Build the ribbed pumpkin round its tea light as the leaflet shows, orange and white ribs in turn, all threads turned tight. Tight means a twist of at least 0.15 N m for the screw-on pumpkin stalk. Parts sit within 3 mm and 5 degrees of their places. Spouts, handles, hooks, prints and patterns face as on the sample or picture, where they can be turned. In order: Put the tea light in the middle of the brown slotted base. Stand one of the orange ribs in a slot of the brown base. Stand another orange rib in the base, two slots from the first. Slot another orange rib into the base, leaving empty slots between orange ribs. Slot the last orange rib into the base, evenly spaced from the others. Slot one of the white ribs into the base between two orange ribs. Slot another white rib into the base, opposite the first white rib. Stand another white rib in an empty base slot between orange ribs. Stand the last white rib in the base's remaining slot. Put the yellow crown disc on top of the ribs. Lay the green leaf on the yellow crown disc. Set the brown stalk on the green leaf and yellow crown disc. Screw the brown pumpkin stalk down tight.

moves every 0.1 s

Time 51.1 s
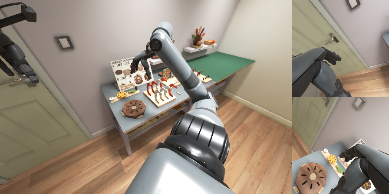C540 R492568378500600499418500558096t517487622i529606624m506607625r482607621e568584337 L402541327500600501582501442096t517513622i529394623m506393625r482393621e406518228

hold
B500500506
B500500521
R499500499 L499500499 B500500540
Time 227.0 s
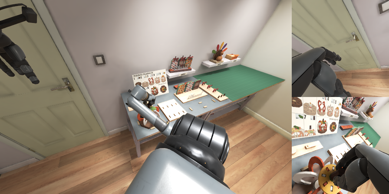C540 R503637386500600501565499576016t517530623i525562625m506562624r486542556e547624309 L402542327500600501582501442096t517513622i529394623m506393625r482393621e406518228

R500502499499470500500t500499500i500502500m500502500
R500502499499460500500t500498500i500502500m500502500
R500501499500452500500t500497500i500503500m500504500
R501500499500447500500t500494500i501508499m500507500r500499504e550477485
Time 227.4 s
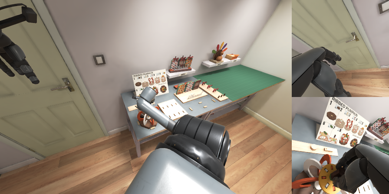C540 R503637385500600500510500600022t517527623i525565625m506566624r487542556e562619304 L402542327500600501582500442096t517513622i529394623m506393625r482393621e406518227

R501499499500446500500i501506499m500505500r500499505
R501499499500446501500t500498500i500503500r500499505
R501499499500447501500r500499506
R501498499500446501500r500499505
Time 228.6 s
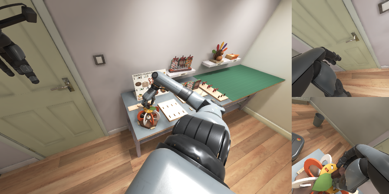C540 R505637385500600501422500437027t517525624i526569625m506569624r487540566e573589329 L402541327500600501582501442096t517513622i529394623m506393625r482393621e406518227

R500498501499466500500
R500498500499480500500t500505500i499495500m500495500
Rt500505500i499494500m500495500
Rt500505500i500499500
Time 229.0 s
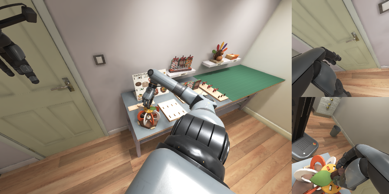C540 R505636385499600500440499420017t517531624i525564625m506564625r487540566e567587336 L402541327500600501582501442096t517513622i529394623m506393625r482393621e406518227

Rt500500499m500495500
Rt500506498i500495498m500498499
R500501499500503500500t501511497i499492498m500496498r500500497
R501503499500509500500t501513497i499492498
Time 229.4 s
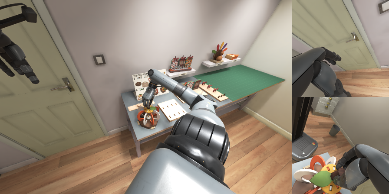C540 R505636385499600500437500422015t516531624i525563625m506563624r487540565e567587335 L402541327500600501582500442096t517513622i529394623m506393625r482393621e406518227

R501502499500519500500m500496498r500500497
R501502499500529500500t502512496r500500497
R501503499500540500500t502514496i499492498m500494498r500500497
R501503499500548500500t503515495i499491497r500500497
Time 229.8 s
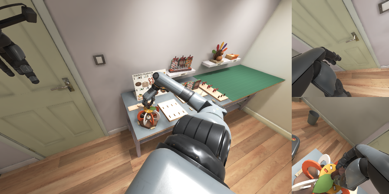C540 R505637385500600500408500460014t516532623i525563625m506563624r487540561e575590328 L402541327500600501582500442096t517513622i529394623m506393625r482393621e406518228

R500502499500552500500t502515495m500493497r500500497
R500502499500553500500
R500502499500554501500r500501498e517512462
R500502499501554501500
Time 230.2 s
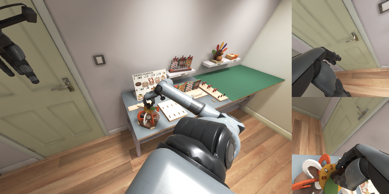C540 R504637385500600500404500527014t517532623i525563625m506563624r487541558e584594313 L402541327500600501582500442096t517513622i529394623m506393625r482393621e406518228

R499502499501554500500e500522470
R499502499500553500500r500501499
R499502500500553501500
R499502500501554501500
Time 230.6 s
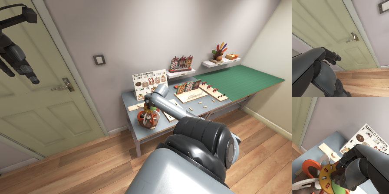C540 R504637385500600499450500587013t517533623i525563625m506563624r487542557e581605303 L402542327500600501582500442096t517513622i529394623m506393625r482393621e406518228

R499502500501554500500
R499502501500554500500
R499502501500554500500
R499502501500554500500
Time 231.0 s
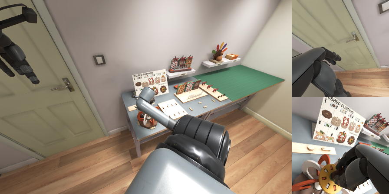C540 R504637385499600501536500593014t517532623i525563625m506562624r487542557e564618306 L402542327500600501582501442096t517513622i529394623m506393625r482393621e406518228

R499502500500545500500e454515517
R500502500499534499500t503515496m500494498r500501499e458512509
R500502500499517499500t501507498i500496499m500497499e469511499
R500502499499500499500t499500500i500501500m500501500r500499500
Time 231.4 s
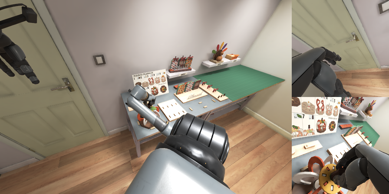C540 R504637385500600500569500572014t517532623i525563625m506563624r486543556e547624309 L402542327500600501582501442096t517513622i529394623m506393625r482393621e406518227

R500502499500483500500t500499500r500499501
R501502499500471500500t500498500i500501500m500501500
R501501499500460500500t500498500i500502500m500502500
R501501499500452500500t500497500i500503500m500504500
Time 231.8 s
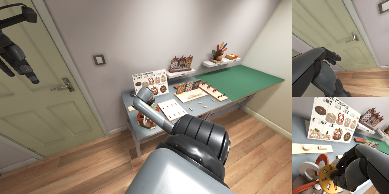C540 R504637385500600500529500596019t517530623i525566625m506565624r487542557e557622305 L402541327500600501582500442096t517513622i529394623m506393625r482393621e406518228

R500500499500447500500t500494500i500505500m500507501r500499504
R500499499500447500500t500495500i500503500m500505501r500499505
R501499499500446500500m500502500r500499505e541469497
R501499499500446500500r500499505
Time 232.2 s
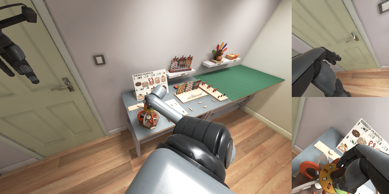C540 R504637385501600500453501588028t517524623i526569625m506570624r487541563e575611301 L402541327500600501582500442096t517513622i529394623m506393625r482393621e406518228

R501498500500446501500m500499500r500499504
R501499500500447501500r500500503e518469520
R501499501500447501500
R501498501499446501500r500500501e496481532
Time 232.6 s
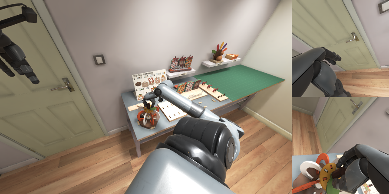C540 R505637385501600500404501529028t517524623i526569625m506569624r487540566e584598309 L402541327500600501582501442096t517513622i529394623m506393625r482393621e406518228

R500498501499446501500
R499498500500447501500
R500498501500447500500
R500498501500446500500i500499500
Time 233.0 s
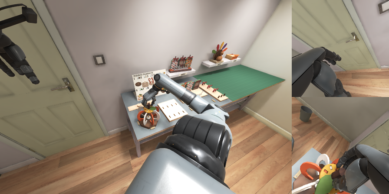C540 R505637385500600501412500453028t517524623i526569625m506569624r487540567e576592325 L402542327500600501582501442096t517513622i529394623m506393625r482393621e406518227

R500498501499454500500t500505500i500495500m500495500
R500498501499467500500
R500499500500481500500i499495500m500495500
R500499499500492500500t500504500i499494500m500495500
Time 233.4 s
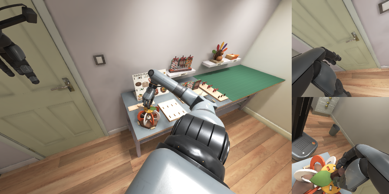C540 R505637385499600500439500421019t517529624i525564625m506564625r487540567e568588335 L402542327500600501582501442096t517513622i529394623m506393625r482393621e406518227

R500500499t500504500i500497500m500495500
Rt501500500m500499500
Rt501506498i500496498m500498498r500500499
Rt501512496i499493497m500495497r500500497
Rt501516495i499491497m500493497
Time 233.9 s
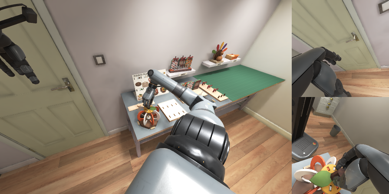C540 R505637385499600500440500420016t517530623i525562624m506562624r487540565e567588335 L402542327500600501582500442096t517513622i529394623m506393625r482393621e406518227

R501500500r500500497
Rr500500497
Rr500500497
Rr500500497
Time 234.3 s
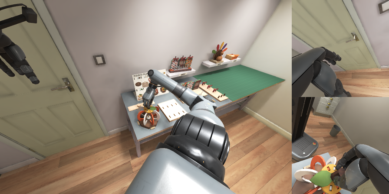C540 R505637385499600500440500420015t516531623i525562625m506562624r487540561e567588335 L402542327500600501582500442096t517513622i529394623m506393625r482393621e406518227

hold
R500501500500501500500t502514496r500501497
R500502500500506500500
R501503500500513500500
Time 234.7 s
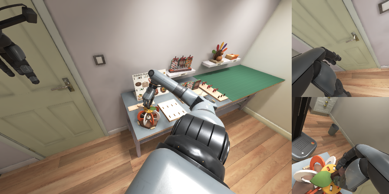C540 R505637385499600500435500424015t516531623i525562624m506562624r487541558e567589335 L402542327500600501582501442096t517513622i529394623m506393625r482393621e406518228

R501503500500524500500r500501499
R501503499500535499500
R500503499500544500500
R501503499500550500500
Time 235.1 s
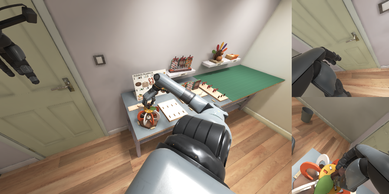C540 R505637385500600500405500469015t516531623i525562624m506562624r487542557e576592326 L402542327500600501582500442096t517513622i529394623m506393625r482393621e406518228

R501503499500553500500
R500503500500554500500
R500503500500553501500
R500503499501553501500e505518467
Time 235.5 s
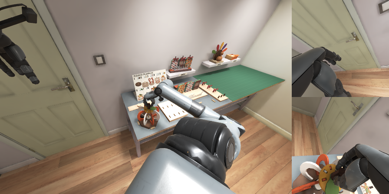C540 R504637385500600500411500545015t516531623i525562625m506562624r487542557e584596311 L402542327500600501582500442096t517513622i529394623m506393625r482393621e406518228

R500503499501553500500
R500503500500553500500
R500503500500553501500
R500503500500554500500
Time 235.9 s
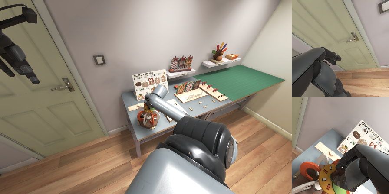C540 R504637385499600500468500595015t517531623i525562625m506562624r487542557e579608302 L402542327500600501582500442096t517513622i529394623m506393625r482393621e406518228

R499503500500554500500
R499503500500554500500
R500503500500553500500
R500503500500551499500
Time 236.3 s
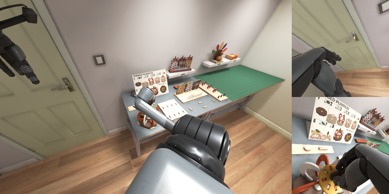C540 R504637386499600501545500589014t517531623i525562625m506562624r487542557e560620306 L402542327500600501582501442096t517513622i529394623m506393625r482393621e406518228

R500503500499540499500
R500503499499526499500t501510497i500494498m500496498r500501499
R500503499500507499500t500503500i500498500m500499500r500501500
R500503499500491500500t500499500i500501500m500501500r500499500
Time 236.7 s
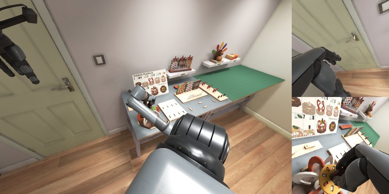C540 R504637386500600501567499574016t517530623i525563625m506562624r486543557e548623310 L402542327500600501582501442096t517513622i529394623m506393625r482393621e406518227

R501502499499477500500t500499500i500501500m500501500r500499501
R501502499499466500500t500498500i500502500m500502500e538490489
R500502499500455500500t500497500i500502500m500503500
R500501499500449500500t500496500i500504500m500504500
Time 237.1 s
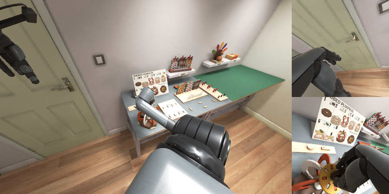C540 R504638385500600500519500598021t517527623i525565625m506565624r487542558e562619305 L402542327500600501582500442096t517513622i529394623m506393625r482393621e406518227

R501499499500447500500t500498500
R501498499500446500500t500499500i500503500m500503500r500499503e543470492
R501498499500446500500t500499500r500499505
R501498499500446501500m500502501r500499506
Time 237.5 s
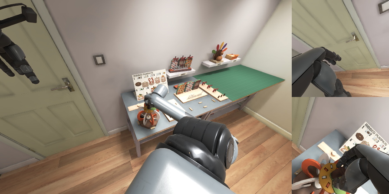C540 R504638385501600499444501583026t517525623i526569625m506568624r487541561e579607303 L402541327500600501582501442096t517513622i529394623m506393625r482393621e406518228

R501499500500447501500r500499505
R500499501500446501500r500500504e512469523
R500498501500447501500
R500498501500447501500
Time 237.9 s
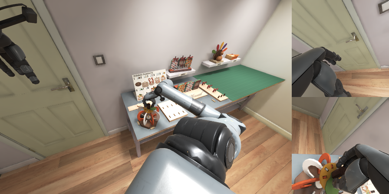C540 R505638385501600500402501520027t517525623i526569625m506569625r487540566e585594312 L402542327500600501582501442096t517513622i529394623m506393625r482393621e406518227

R500498501500446501500r500500501e482489537
R499498501499446501500
R499498501499446500500
R500498501500449500500t500502501i500496500m500496500
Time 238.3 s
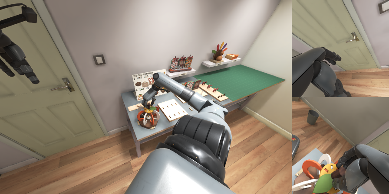C540 R505637385500600500417500445027t517525623i526569625m506569625r487540567e575589328 L402541327500600501582501442096t517513622i529394623m506393625r482393621e406518227

R500498501500460500500t500504501i499494500m500494500
R500498500500473500500t500505500m500494500
R500499499500487500500t500506500i499494500m500494500
R501499500500496500500t500506500i500499500m500494500
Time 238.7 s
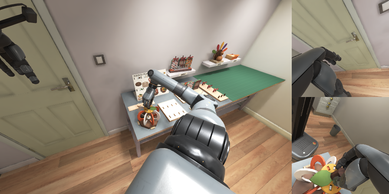C540 R505637385499600500440500420017t517529624i525564625m506562625r487540567e568587336 L402542327500600501582501442096t517513622i529394623m506393625r482393621e406518227

R501499500t500501499i500498499m500498499
Rt501507498i500495498m500496498r500500499
R500500500500501500500t501513495i499491497m500494496r500500497
R500501499500506500500t502514496m500493497
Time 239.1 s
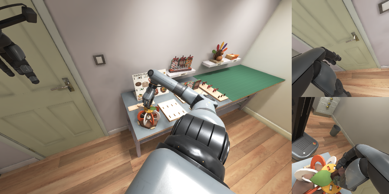C540 R505637385499600500440500420015t517530624i525563625m506562625r487540566e568587336 L402542327500600501582500442096t517513622i529394623m506393625r482393621e406518227

R501502499500513500500t501511497i499493498m500495497r500500497
R501502499500524500500m500495498r500500497
R501502499500535500500t502512497m500494498r500500497
R501502498500544500500t502514496i499492498m500493498r500500497
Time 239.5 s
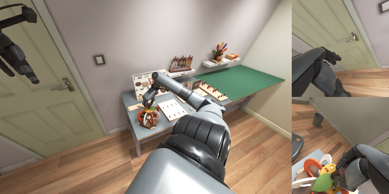C540 R505637385500600500412500452015t516531623i525563625m506562625r487540561e574589330 L402542327500600501582500442096t517513622i529394623m506393625r482393621e406518228

R501502498500550500500t502515496i499491498m500492497r500500497
R501502498500553500500
R500502499500554501500r500501498
R500502499500554501500r500501498
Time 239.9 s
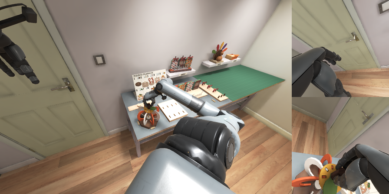C540 R505637385500600500404500527014t516531623i525563625m506562625r487541558e584592315 L402542327500600501582500442096t517513622i529394623m506393625r482393621e406518228

R500502499500554501500
R500502499500553501500e496525474
R499502499501553500500t503515496i499491497r500501499
R499502499501553500500
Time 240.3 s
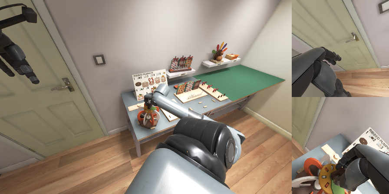C540 R504637385500600500442500582014t516531623i525563625m506562625r487542557e584601304 L402542327500600501582500442096t517513622i529394623m506393625r482393621e406518228

R499502499500554500500
R499502500500554500500
R499502500500554500500
R499502500500554500500
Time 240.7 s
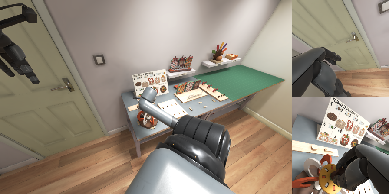C540 R504637385499600500527500596014t517531624i525563625m506561625r486542556e568615306 L402541327500600501582501442096t517513622i529394623m506393625r482393621e406518228

R499502500500551500500e451519519
R500502500500540499500
R500502500499525499500t501510497i499493498m500495498e458516501
R500502499499507499500t500503499i500498499m500499499
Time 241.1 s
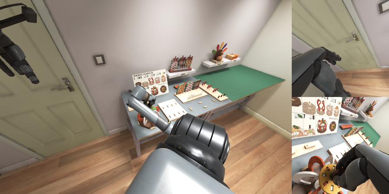C540 R504637385499600500569501572015t517531624i525563625m506561625r486542556e549622310 L402541327500600501582501442096t517513622i529394623m506393625r482393621e406518227

R500502499500492499500t500499500i500501500m500501500
R500502499500477499500t500499500i500501500m500501500
R501501499499465500500t500498500i500502500m500502500
R501501499499456500500t500498500i500502500m500503500
